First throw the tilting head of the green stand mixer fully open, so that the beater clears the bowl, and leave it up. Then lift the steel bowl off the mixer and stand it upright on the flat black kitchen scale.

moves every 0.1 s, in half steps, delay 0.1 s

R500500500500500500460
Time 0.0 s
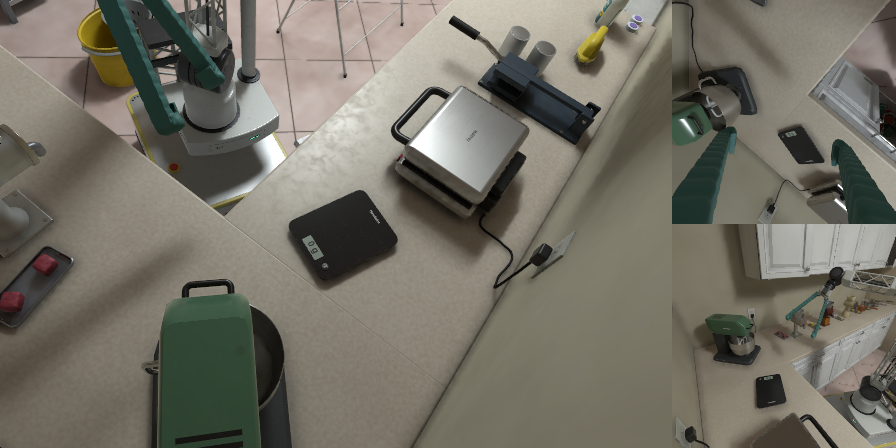C560 R464682400552573456519540589190e445630568

R503498487497500500460
R506496469494500499460
R508496447490500500460
R513494430487502500460
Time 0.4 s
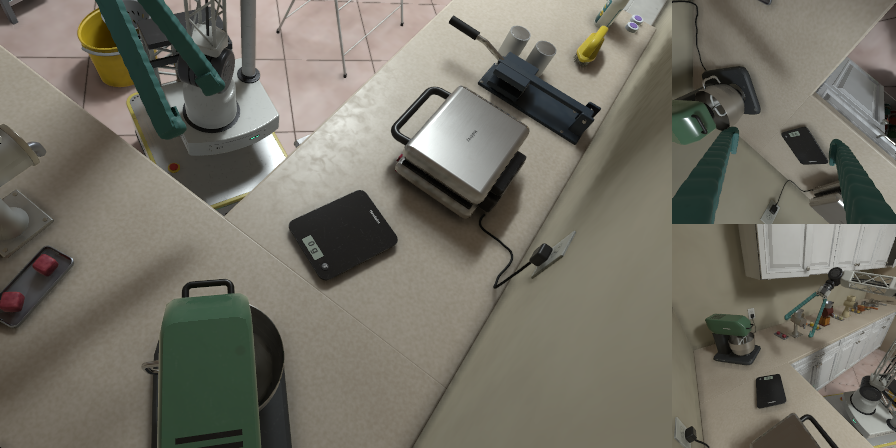C560 R465681396552572454519543588177e444630567

R516490412483502501460
R518488398478502505460
R519486394475504507460
R518484392475506510460
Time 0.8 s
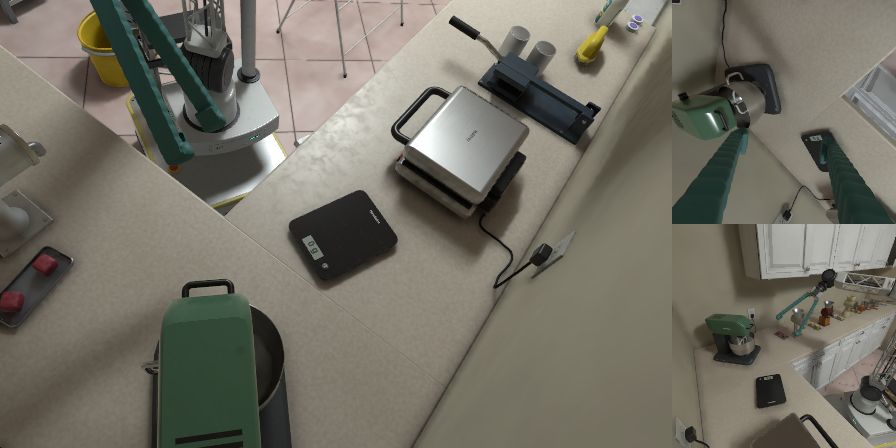C560 R469679374549567444518555581137e441629558

R518482392473506514460
R518482392470506520460
R517484401469508522460
R515486411472510526460
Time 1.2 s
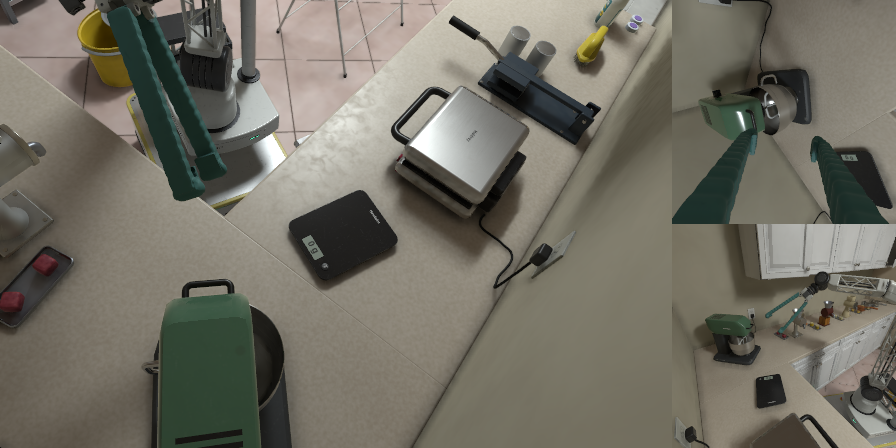C560 R473676354539562432513569571105e440629553

R511490424470510527460
R509496436470510527460
R507500448473508524460
R507506458476508522460
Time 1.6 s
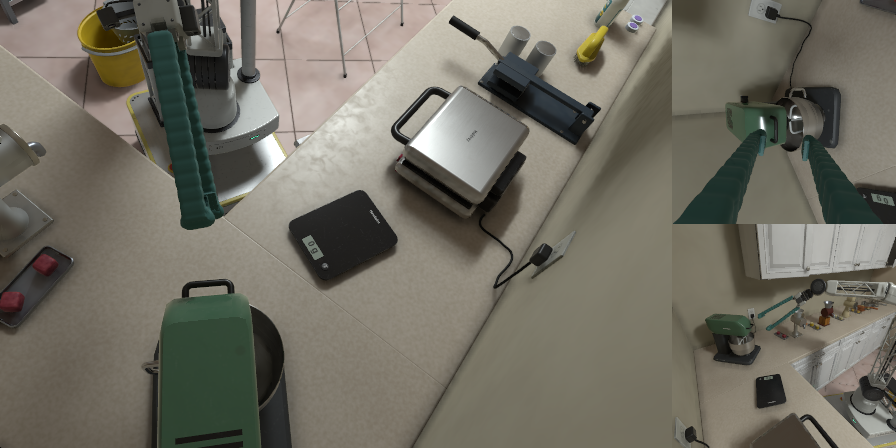C560 R475675338523554419502583556069e440629551

R503508469481508518463
R504506479484506513500
R503506487491502508500
R502502496
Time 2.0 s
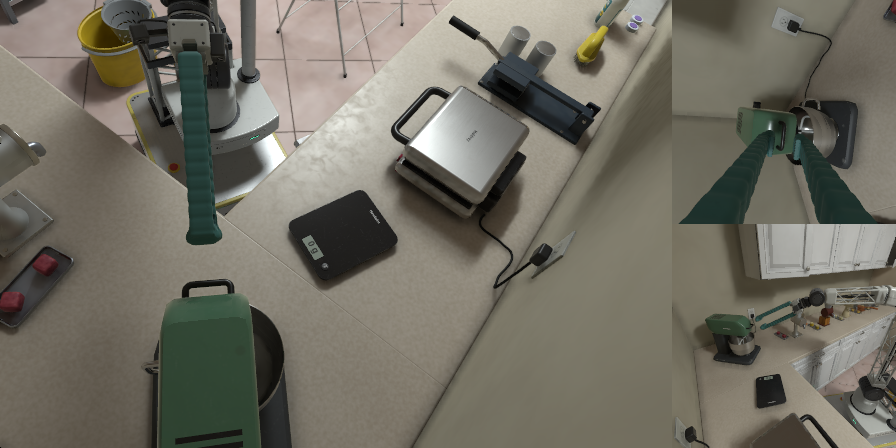C560 R476676332513546412494589545029e440629551

hold
hold
R501506486500500500492
R503514469
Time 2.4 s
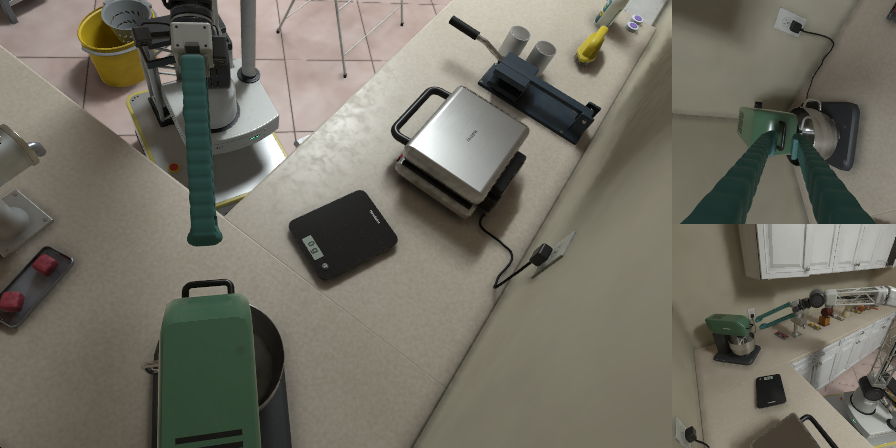C560 R476676331513545412493589545028e440629551

R506524454
R507526448
R507528448
R506524457500500500480
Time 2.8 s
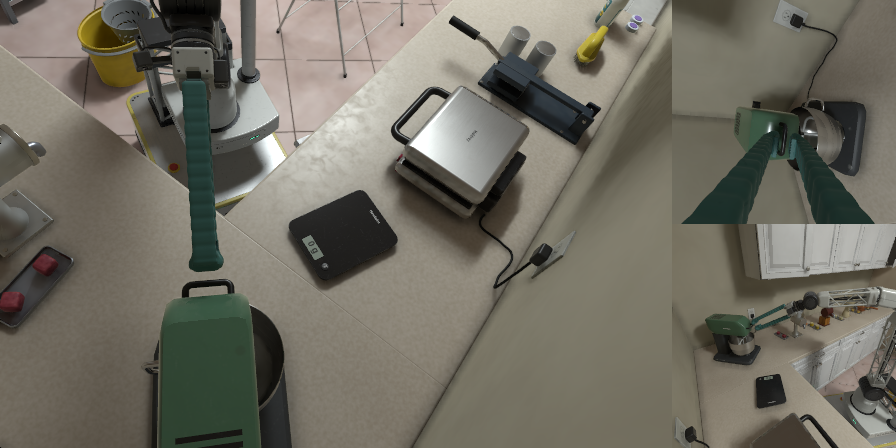C560 R478682320513546412493589546020e442630539

R505514468
R502510477
R501508486497500500500
hold
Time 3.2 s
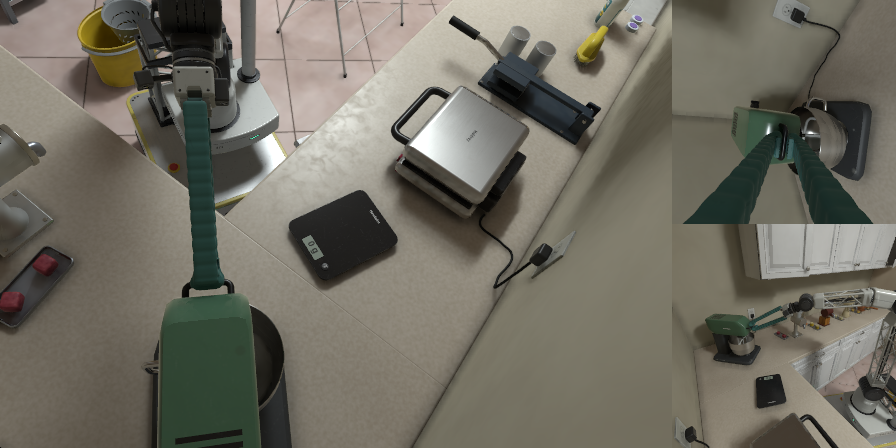C560 R479684317513546412493589545009e443630536

hold
hold
hold
R501506486
